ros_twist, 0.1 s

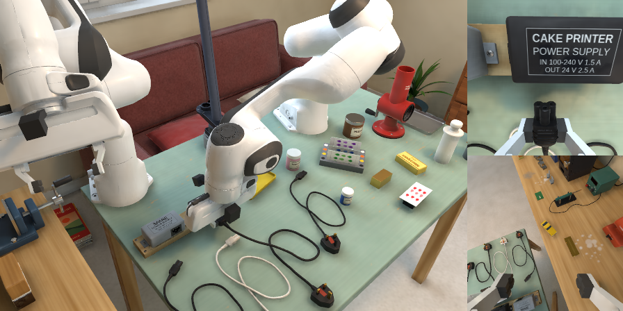R 448 -509 363, 65 -4 -76, -21 -97 -12, 76. L 354 -195 14, -11 -2 -99, -15 99 0, 24. Camera 951 -528 735, -68 42 -60, 52 85 1

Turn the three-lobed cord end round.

right_twist: {linear: {x: -0.001, y: 0.054, z: -0.074}, angular: {x: 1.13, y: 0.21, z: -0.88}}
right_gripper: {position: 0.036}
left_twist: {linear: {x: 0.045, y: -0.042, z: 0.065}, angular: {x: -0.08, y: 0.48, z: 0.51}}
left_gripper: {position: 0.000}
